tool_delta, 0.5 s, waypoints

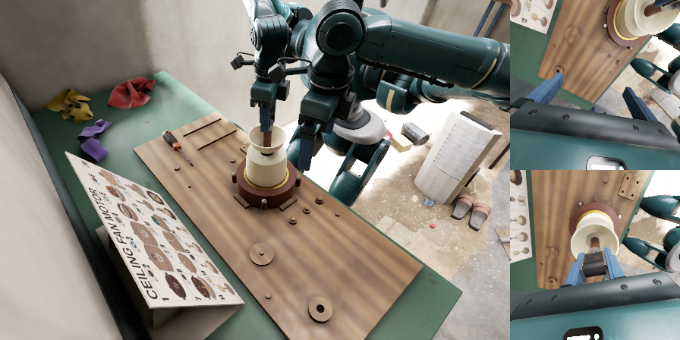R 27 412 576, 0 100 0, 35 0 94, 34. L 114 346 412, 0 100 1, 50 -1 87, 110. Base. Camera 1485, -1 71 71, 100 1 0

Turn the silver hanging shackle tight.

R500500500500499533515 L500500500 B500500500
